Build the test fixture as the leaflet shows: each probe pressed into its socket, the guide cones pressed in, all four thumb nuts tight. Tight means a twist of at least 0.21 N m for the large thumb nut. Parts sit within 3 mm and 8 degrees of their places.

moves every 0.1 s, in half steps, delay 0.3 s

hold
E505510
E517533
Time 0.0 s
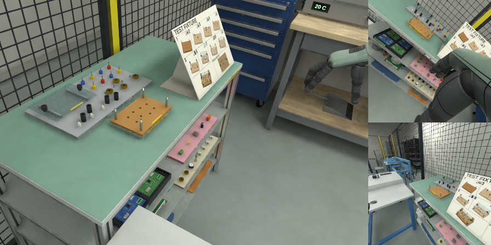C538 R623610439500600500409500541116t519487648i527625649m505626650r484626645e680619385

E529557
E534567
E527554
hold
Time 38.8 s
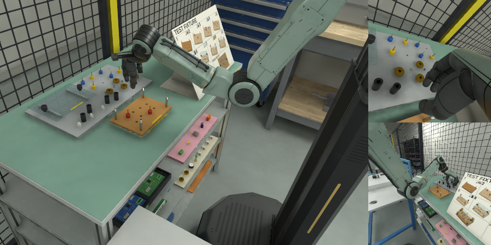C538 R459644494498600505464494593027t519533649i531579649m508579650r487549579e558617447

R441500578500514502500
R442502573500514502500
R447502566502512502500
R455506557502510502500
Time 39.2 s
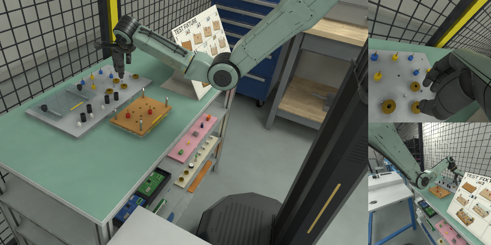C538 R446645511499600505474495596027t519533649i531579649m508579650r487549579e542607456

R468512538500506502500
R483518519
R495514507
hold
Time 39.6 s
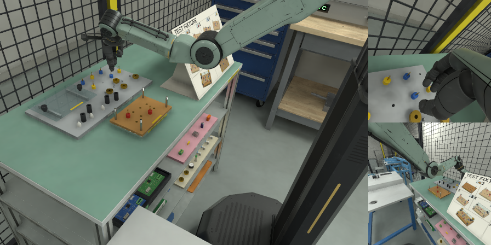C538 R435646525500600505482495598027t519533649i531579649m508579650r487549579e527594464

hold
R500502500502506500500
R498506500502510500500
R498518500500510502500
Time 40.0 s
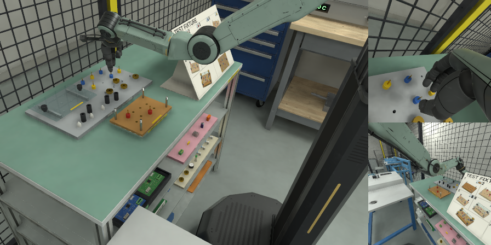C538 R434648527499600505483495598027t519533649i531579649m508579650r487549579e525591466

R500532500500508500500
R500536500502506500500
R500534500
R500530500
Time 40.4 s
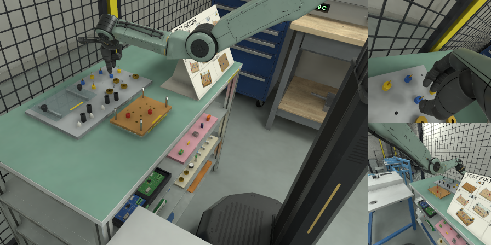C538 R434651527499600506489494599027t519533649i531579649m508579650r487549579e523589466

R502520500
R500510500
hold
hold
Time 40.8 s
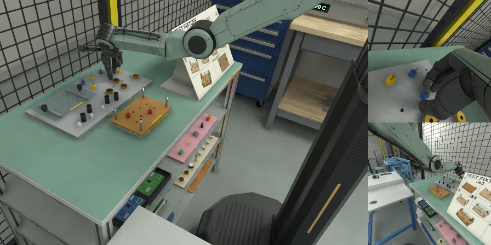C538 R434658527500600507491493599027t519533649i531579649m508579650r487549579e521587466

Rt501501500m500498500
Rt501504500i500497500m500495500
hold
Rt500505500i500497500m500495500
Rt500504500i500497500m500495500
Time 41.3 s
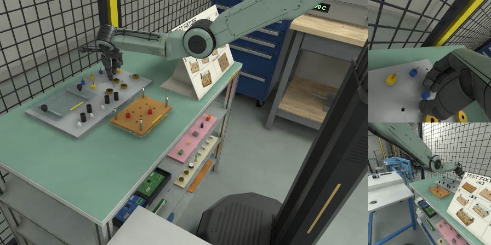C538 R434658527499600507491493599026t519533649i531579649m508578650r487549579e521586466

Rt500504500i500497500m500495500
R502502500t500505500i500496500m500495500
Rt500505500i500496501m500495500
R500502500t500505500m500495500
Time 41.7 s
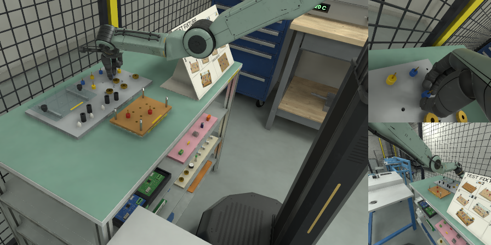C538 R434658527499600507491493599016t519538649i531575649m508571650r487549579e521586466

Rt500499500i500495500m500500499
Ri500493499
Rt500499499
Rt500506498i499499499m500496499
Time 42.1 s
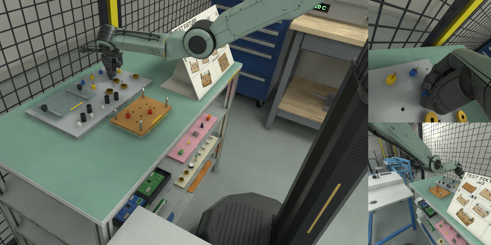C538 R434658527499600507491493599009t520541649i531570650m508567651r487549579e521587466

Rt501513497i498498499m500494499r500500497
Rt502518495i498495498m499492498r500500496
Rt502516496m499493497
Rt501516495i499492497m499492496r500500497
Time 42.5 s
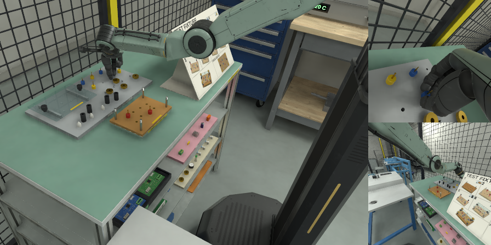C538 R434659527499600507491493599008t519541648i531567650m508567650r487549579e521587466

Rr500500497
Ri498492497r500500497
Rr500501497
Rm500494497r500501497
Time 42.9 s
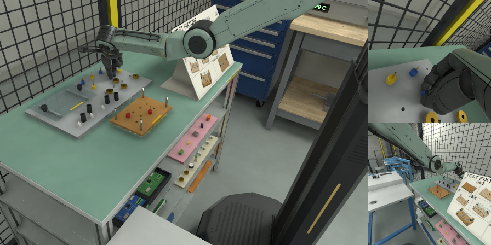C538 R434659527499600507491493599005t520543649i531568650m508566650r487549575e521587466

R500498500
R500488500r500501497
R500472498
R506460489500498500500
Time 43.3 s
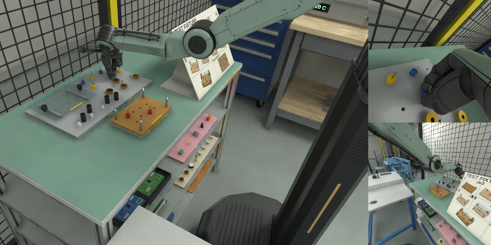C538 R434659527499600507491493599005t520544648i531568650m508565649r487550571e521587466

R514454475500494500500i498491497r500501499
R524464455500492500500
R532478439500492500500
R537486432500490498500
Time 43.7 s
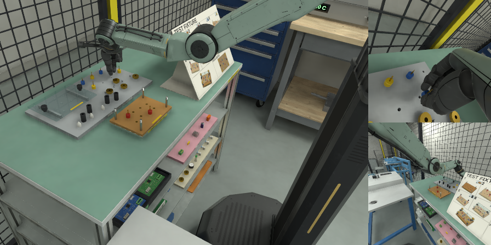C538 R435652525499600507490493599005t520544648i531568650m508566649r487551568e523589465

R541488422500486498500
R545488413500486498500
R548488408498486498500
R548488408498484498500
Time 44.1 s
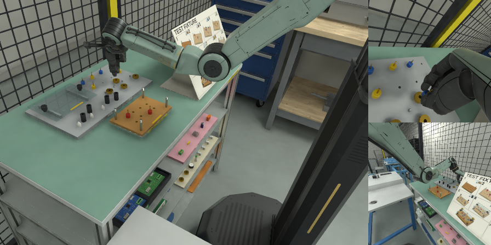C538 R442646512498600507482493598005t520544648i531568650m508566649r487551568e533601458

R548490408500484498500
R546490408500486498500
R546490408498486498500
R547494412498486498500
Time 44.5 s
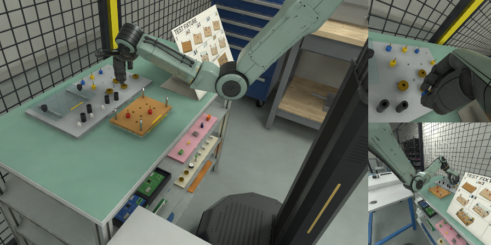C538 R452644492497600507471493595005t520544648i531568650m508566649r487551568e547611449

R542502419500488498500
R531510437500490498500
R518522464
R505524485498498498500
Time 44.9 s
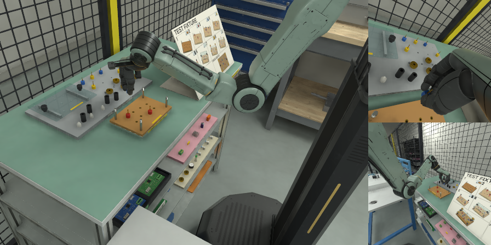C538 R463642472497600506461493592005t520544648i531568650m508566649r487551568e559617442

R501514496
hold
R500500500
hold
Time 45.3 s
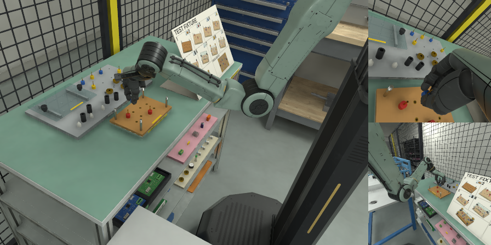C538 R466646465497600506458493590005t520544648i531568650m508566649r487551568e566620439

R500506500
R502522500t501514496m500493497
R502536500500500498500
R502536500
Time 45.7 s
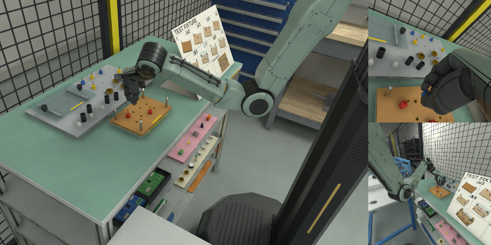C538 R466646465497600506458494590005t520544648i531568650m508566649r487551568e566620439

R502528500
R502520500
R502514500
R502512500
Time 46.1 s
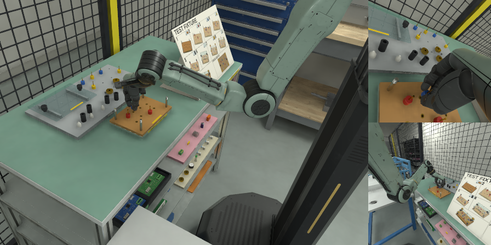C538 R467653465498600506458494590005t520543649i531568650m508566650r487551568e567620439

R502512500
hold
hold
hold
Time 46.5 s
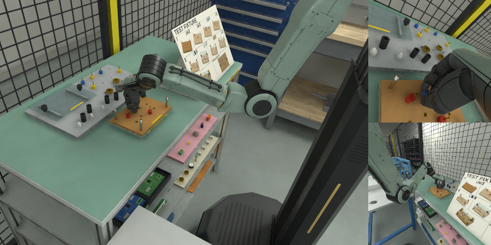C538 R467655465498600506458494590005t520543649i531568650m508565649r487551568e568620439

hold
R502514500t501517494i498490496m499492496
R504520499t502522492i497488495m499490494
R504524499i497488495m499489494
R504526499
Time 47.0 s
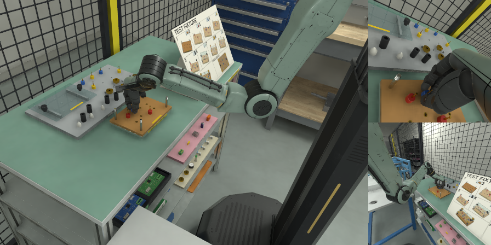C538 R467655465498600506458494590005t520543649i531568650m508565649r487551568e568620439

Rt502522492i498487495
Rt503523491i498488496m500490496
hold
hold
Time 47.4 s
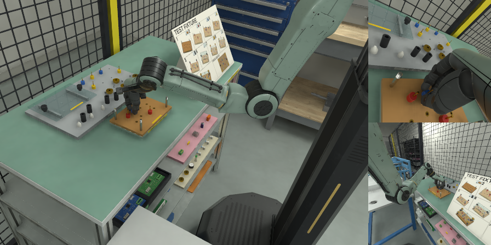C538 R467657465497600506458493590004t519544648i531568650m507565649r487551568e569621439

R502512500
R500504498502500498500t501517494i497490496m499492496
R500502498t500506498i499497499m500497499
Rt500499500i500501500m500500499
